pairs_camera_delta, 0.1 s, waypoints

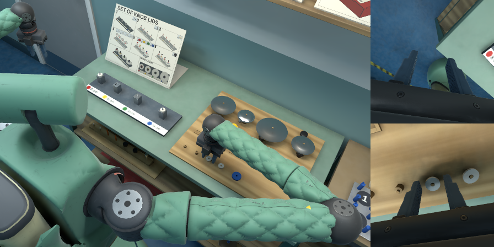R 99 141 1304, -4 64 77, 82 46 -34, 38. L -679 -324 1450, -4 64 77, 99 11 -4, 48. Base. Camera 1124, 4 -64 -77

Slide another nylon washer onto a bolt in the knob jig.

R: position x=+1 y=+0 z=-1 rotation rx=+0.3 ry=-0.1 rz=+0.5 grip=-38 | L: position x=+0 y=+0 z=+0 rotation rx=+0.2 ry=+0.1 rz=+0.0 | base forward=+0 left=+0 turn_left=+0.0
